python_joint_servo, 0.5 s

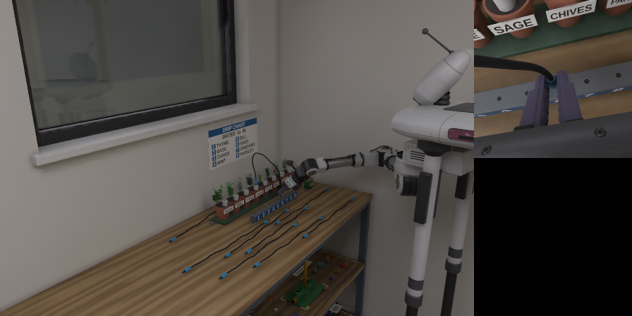R joints 50 89 -95 111 48 -59 60, 860 72 937, 70 14 -70, 21 -98 2, 11. Torso joints 652. Base. Camera -434 1386 1660, 75 -60 -28, -63 -77 -3
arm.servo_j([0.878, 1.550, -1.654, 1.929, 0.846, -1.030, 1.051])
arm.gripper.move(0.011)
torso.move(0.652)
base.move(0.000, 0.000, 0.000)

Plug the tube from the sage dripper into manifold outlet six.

arm.servo_j([0.877, 1.530, -1.661, 1.923, 0.821, -1.018, 1.057])
arm.gripper.move(0.000)
